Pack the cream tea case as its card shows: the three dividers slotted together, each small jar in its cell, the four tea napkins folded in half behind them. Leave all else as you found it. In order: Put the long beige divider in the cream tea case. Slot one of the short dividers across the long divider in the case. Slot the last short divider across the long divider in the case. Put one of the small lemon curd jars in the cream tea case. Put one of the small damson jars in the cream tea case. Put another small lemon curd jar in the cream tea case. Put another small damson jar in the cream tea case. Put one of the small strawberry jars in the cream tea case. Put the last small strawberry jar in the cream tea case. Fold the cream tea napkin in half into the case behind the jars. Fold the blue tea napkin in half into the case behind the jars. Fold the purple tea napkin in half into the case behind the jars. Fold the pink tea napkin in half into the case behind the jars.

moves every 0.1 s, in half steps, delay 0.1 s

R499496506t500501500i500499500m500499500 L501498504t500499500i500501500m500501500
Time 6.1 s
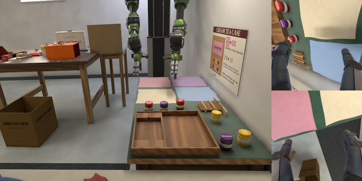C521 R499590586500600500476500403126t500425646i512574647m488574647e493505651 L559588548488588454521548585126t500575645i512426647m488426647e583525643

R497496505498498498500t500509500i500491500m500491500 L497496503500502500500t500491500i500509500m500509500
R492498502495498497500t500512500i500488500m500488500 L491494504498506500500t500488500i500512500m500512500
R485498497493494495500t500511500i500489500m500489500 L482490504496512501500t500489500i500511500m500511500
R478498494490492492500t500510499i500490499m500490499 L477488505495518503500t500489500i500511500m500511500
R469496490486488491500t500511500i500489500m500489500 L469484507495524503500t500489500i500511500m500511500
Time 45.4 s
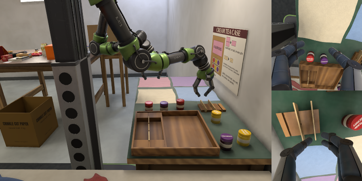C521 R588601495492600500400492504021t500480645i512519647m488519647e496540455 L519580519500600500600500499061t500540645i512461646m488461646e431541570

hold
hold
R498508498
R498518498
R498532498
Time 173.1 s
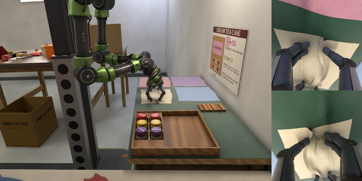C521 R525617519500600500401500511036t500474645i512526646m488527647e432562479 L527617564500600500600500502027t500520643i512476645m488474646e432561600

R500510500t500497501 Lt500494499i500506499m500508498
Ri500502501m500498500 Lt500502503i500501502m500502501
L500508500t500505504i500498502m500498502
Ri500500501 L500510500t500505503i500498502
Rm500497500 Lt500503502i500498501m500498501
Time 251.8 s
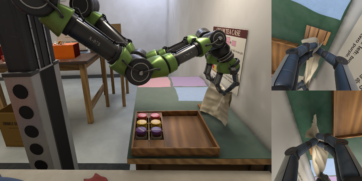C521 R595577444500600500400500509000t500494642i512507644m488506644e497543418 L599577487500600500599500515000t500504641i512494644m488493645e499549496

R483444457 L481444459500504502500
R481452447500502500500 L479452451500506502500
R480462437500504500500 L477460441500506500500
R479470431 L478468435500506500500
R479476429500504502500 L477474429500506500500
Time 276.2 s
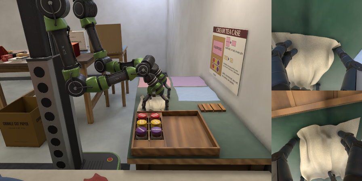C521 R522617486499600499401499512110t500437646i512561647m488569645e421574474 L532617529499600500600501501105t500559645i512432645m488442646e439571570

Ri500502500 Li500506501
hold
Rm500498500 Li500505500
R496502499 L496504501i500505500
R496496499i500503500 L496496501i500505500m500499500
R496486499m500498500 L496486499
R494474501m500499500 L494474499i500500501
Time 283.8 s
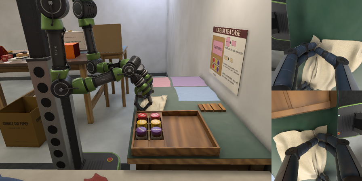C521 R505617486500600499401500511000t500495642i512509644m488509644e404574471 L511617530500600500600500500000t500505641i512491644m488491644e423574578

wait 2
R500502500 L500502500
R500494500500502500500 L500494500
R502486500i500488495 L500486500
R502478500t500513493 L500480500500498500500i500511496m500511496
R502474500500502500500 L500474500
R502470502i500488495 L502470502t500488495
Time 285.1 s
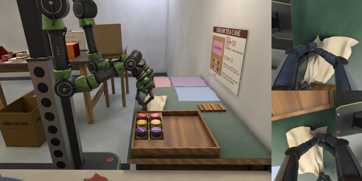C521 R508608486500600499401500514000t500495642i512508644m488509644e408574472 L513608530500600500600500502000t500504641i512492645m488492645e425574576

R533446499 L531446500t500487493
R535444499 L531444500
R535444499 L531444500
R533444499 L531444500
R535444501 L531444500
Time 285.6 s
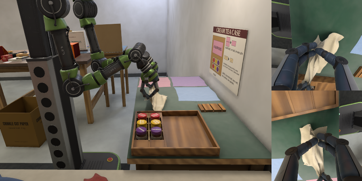C521 R515597486500600499401500514000t500495642i512508644m488509644e418574474 L519597530500600500600500502000t500504642i512492645m488492645e432572572

R535444501 L531444502
R537444500 L533444501
R536446498 L535446501
R541448500 L536448498
R543450499 L541450500
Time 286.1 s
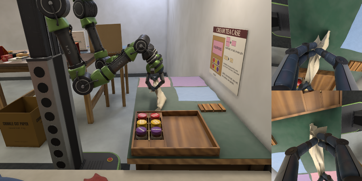C521 R522585486500600499401500514000t500495642i512508644m488509644e429573475 L526585530500600500600500502000t500504642i512492645m488492645e441570568

R547450498 L545452499
R551452497 L547452500
R555454499 L551454499
R559456498 L553456499
R559458498 L555458499
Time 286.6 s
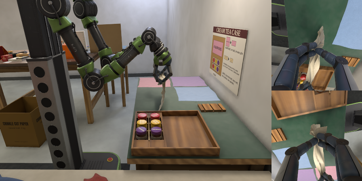C521 R532576485500600499401500514000t500495642i512508644m488509644e442569477 L536576529500600500600500502000t500504642i512492645m488492645e451565564

R561460497 L557460498
R559460500 L557462498
R557462500 L555464499
R553466499 L551466499
R543472499500500498500 L541472500500500498500
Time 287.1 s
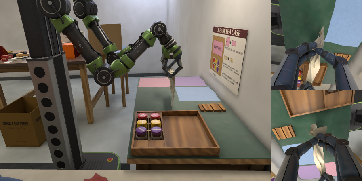C521 R545568485499600499401500514000t500495642i512508644m488509644e456563478 L547568529500600500600500502000t500504642i512492645m488492645e462559560

R531480500 L529478500
R518488498 L516486501
hold
R500498500
hold
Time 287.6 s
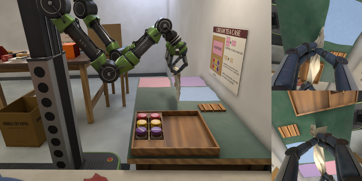C521 R550564485500600499401500514000t500495642i512508644m488509644e462559479 L553564529500600500600500502000t500504642i512492645m488492645e468555559

hold
hold
hold
R498498500 L498500500
hold
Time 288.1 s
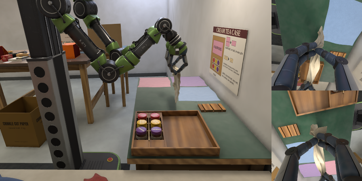C521 R550564485500600499401500514000t500495642i512508644m488509644e462559479 L553564529500600500600500502000t500504642i512492645m488492645e468555559

hold
hold
hold
L498500502
hold
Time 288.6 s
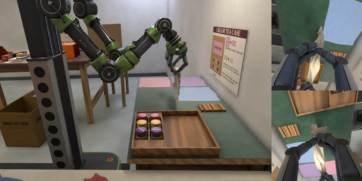C521 R550564485500600499401500514000t500495642i512508644m488509644e462559479 L553564529500600500600500502000t500504642i512492645m488492645e468555559

hold
hold
hold
hold
hold
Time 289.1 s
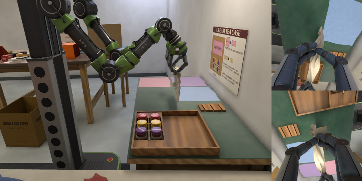C521 R550564485500600499401500514000t500495642i512508644m488509644e462559479 L553564529500600500600500502000t500504642i512492645m488492645e468555559

hold
hold
hold
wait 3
R498506502 L496508501
R498510502 L496518501
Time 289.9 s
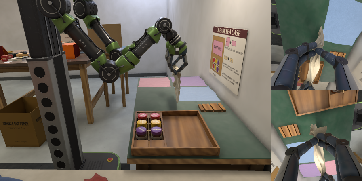C521 R550564485500600499401500514000t500495642i512508644m488509644e462559479 L553564529500600500600500502000t500504642i512492645m488492645e468555559

R497518503 L498534500
R497526503 L498546500
R497532503500498500500 L498556500
R497534503 L496562499
R493536504 L492562500
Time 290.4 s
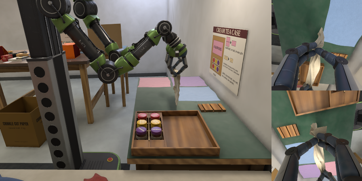C521 R550568485500600499401500514000t500495642i512508644m488509644e461560479 L553570529500600500600500502000t500504642i512492645m488492645e466557560

R486538503 L485562499
R474542503 L476560501
R464544504 L466554503
R452546504 L456548503
R444546504 L451542502
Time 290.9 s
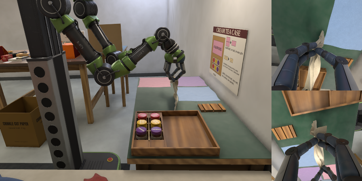C521 R546576486500600499401500513000t500495642i512508644m488509644e453564478 L549583529500600500600500502000t500504642i512492645m488492645e458562563

R439546503 L447540503
R439544503 L447538503
R439546503 L446538503
R439546503 L446536503
R439546503 L446536503
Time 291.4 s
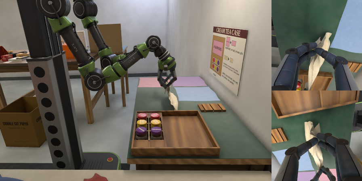C521 R536584486500600499401500513000t500495642i512508644m488509644e443569477 L540590529500600500600500502000t500504642i512492645m488492645e450566565

R439544503 L446536503
R437542503 L446536503
R437542503 L444536504
R437540503 L444534504
R437538503 L446532503
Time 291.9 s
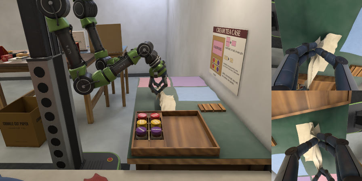C521 R524593486500600499401500513000t500495642i512508644m488509644e429573475 L530597530501600500600499502000t500504642i512492645m488492645e440570569

R439536503 L446530503
R439534503 L447528503
R439534503 L447526503
R437534503 L447526503
R437534503 L446526503
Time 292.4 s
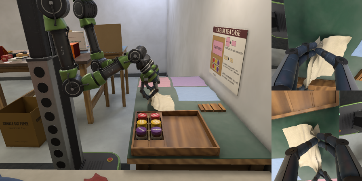C521 R512600487500600499401500513000t500495642i512508644m488509644e415574473 L519603530501600500600499502000t500504642i512492645m488492645e431573573

R437532503 L446526503
R441530502 L447526503
R444530504 L450524504
R449528503 L456522503
R456526503 L462520502
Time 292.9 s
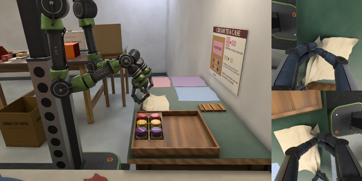C521 R499606487500600499401500513000t500495642i512508644m488509644e400574469 L508608531500600500600500502000t500504642i512492645m488492645e421574579

R460524502 L466518503
R462524502 L468518503
R462524502 L468520503
R464524502 L468518503
R465522501 L472516502
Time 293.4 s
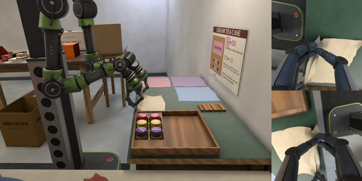C521 R492610488500600499401500513000t500495642i512508644m488509644e394573467 L502611531500600500600500502000t500504642i512492645m488492645e417574582

R471518500 L474514501
R480512500
L490508500
L496504501
hold
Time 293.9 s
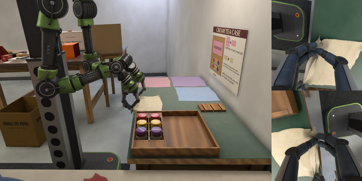C521 R487613488500600499401500513000t500495642i512508644m488509644e389571465 L498613531500600500600500502000t500504642i512492645m488492645e414574584

hold
R498506500
hold
R498504500 L498502500
hold
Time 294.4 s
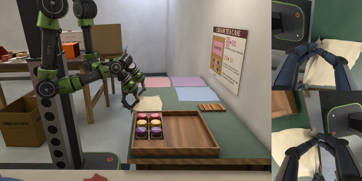C521 R487614488500600499401500513000t500495642i512508644m488509644e388571465 L498614531500600500600500502000t500504642i512492645m488492645e414574584

hold
hold
L498502500
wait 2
Rt500510495i500491496m500491497 Lt500489494i500510495m500510495
Rt500498500i500501500m500501500 Lt500502500i500499499m500499499
Rt500484503i500513502m500512502 Lt500516503i500487501m500487501
Rt500480504i500517502m500516502 Lt500521504i500483502m500483502
Rt500482503m500515502 Lt500520503i500484502
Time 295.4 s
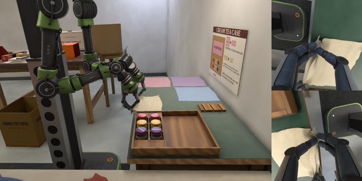C521 R487614488500600499401500513002t500491642i512510645m488511644e388571465 L498614531500600500600500502001t500508642i512490645m488490644e414574584

Rm500508501 Lt500510501i500491501
Li500497500
Rt500499500
hold
hold
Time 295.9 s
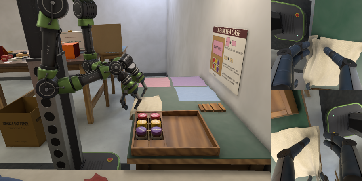C521 R487614488500600499401500513034t500474645i512525646m488525646e388571465 L498614531500600500600500502034t500526645i512475646m488475647e414574584

L494504501
L488506501
L482508502
L478510501
L474510501
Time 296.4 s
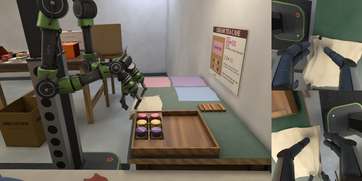C521 R487614488500600499401500513034t500474645i512525646m488525647e388571465 L497614531500600500600500502034t500526645i512475646m488475647e413574585

L470508502
R498498500 L468506503
R496490501 L466504503
R496478501 L468500503
R494470501 L468494503
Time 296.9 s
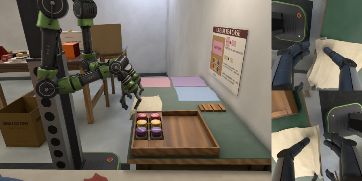C521 R487613488500600499401500513034t500474645i512525646m488525647e388571465 L491616532500600500600500502034t500526645i512475646m488475647e410574588

R496468501 L476486501
R502466500 L486472501
R512468499 L498460500
R524472499 L510452500
R535478499 L524452499
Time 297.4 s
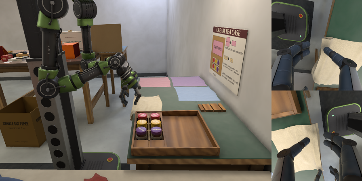C521 R487606488500600499401500513034t500474645i512525646m488525647e390572466 L487611532501600500600499502034t500526645i512475646m488475647e408574590

R543482499 L540458498
R545486499 L554466497
R547486498 L563474497
R547488498 L565478497
R547488498 L563482497
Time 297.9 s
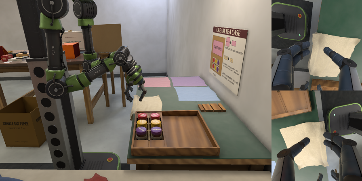C521 R497601487500600499401500513034t500474645i512525646m488525647e401574470 L497601531500600500600500502034t500526645i512475646m488475647e417574582

R540488498 L553484499
R533488499 L541486500
R522492499 L527490500
hold
R504498501
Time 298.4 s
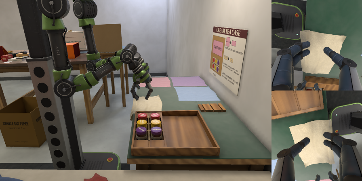C521 R504599487500600499401500513034t500474645i512525646m488525647e408574472 L506599531500600500600500502034t500526645i512475646m488475647e423574578

L500500500
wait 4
R498500500
L498500498
hold
hold
R506504501t500505500i500495500m500495500 L508504498t500496500i500505500m500505500
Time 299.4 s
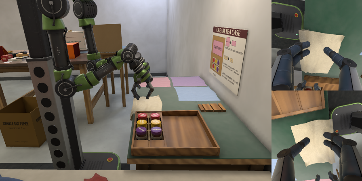C521 R504599487500600499401500513034t500474645i512525646m488525647e408574472 L506598531500600500600500502034t500526645i512475646m488475647e423574577

R516510501 L518510498
R533518499m500495500 L532518497t500496500m500505500
R545524499500498500500t500505500i500495500m500495500 L544526497500502500500t500496500i500505500m500505500
R555530499i500495500m500495500 L556530494t500496500i500504500m500505500
R561534497t500505500i500495500m500495500 L564534495t500496500i500505500m500505500
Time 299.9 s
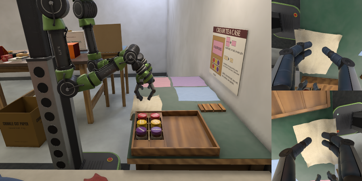C521 R509601487500600499401500513024t500479645i512520646m488519647e412574472 L511600530500600500600500502024t500522645i512480646m488480647e426574576

R565536498t500505500i500495500m500495500 L568536494t500496500i500505500m500505500
R565536498500498500500t500505500i500495500m500495500 L568536494t500496500i500505500m500505500
R557534500t500505500i500495500m500495500 L560534493500502498500t500496500i500505500m500505500
R547534498t500502500i500499500m500498500 L548534496t500496500i500504500
R533534499t500508497i500494498m500493498 L534534497t500496500
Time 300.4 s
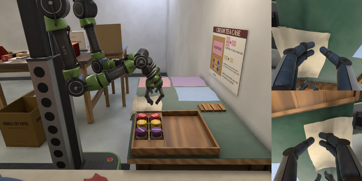C521 R521607487499600499401499512009t500486645i512513647m488512647e422574474 L524607529500600500600500501011t500516645i512487646m488488647e434572572

R520534500t500503499i500497499m500497499 L522534497t500498499m500502499
R512534499t500508496i500493497m500493497 L512536499t500493497i500506497m500507497
R506536501t500499500i500500501m500500501 L506536501t500499500i500501500m500502500
R502534500t500503499i500497499m500497499 L502536502500500500500t500495499i500504499m500504499
R500530500t500506498i500495498m500495498 L500530500t500492497i500506498m500506498
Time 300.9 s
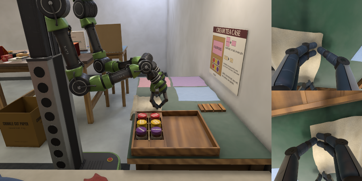C521 R526614487499600499401499512000t500493642i512507645m488506645e425573475 L529614528500600500600500500000t500509643i512493645m488493645e437571571

R500520500t500496502i500502501m500503501 L498522500t500502502i500498501m500497501
Ri500504502m500505502
Rt500494503m500506502 Li500495502m500494502
Rt500494503i500505503m500507503 Li500494502m500494502
Rt500494503i500506503m500507503 Lt500506502i500494502m500494502
